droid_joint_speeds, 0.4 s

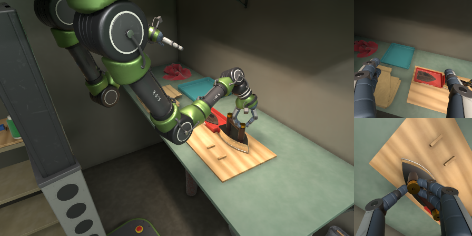R joints -8 20 86 -32 -83 -127, 629 -200 1043, -1 1 -100, -68 73 1, 17, tips 0 -18 145, 12 16 146, -12 16 146. L joints 14 9 142 52 -100 90, 550 222 1334, 82 0 -58, 0 -100 1, 126, tips 0 75 145, 12 -74 147, -12 -74 147. Torso joints 804. Base. Camera -109 -708 1646, 49 68 -55, 79 -61 -4

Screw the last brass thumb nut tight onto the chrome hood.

[-0.01, 0.33, -0.51, -0.19, -0.94, 1.46, 0.99, 0.000, -0.002, 0.000, 0.000, 0.005, 0.003, 0.000, 0.002, 0.001, 0.00, 0.00, 0.00, 0.00, 0.00, 0.00, 0.00, 0.000, 0.000, 0.000, 0.000, 0.000, 0.000, 0.000, 0.000, 0.000, 0.000, 0.000, 0.000, 0.000]
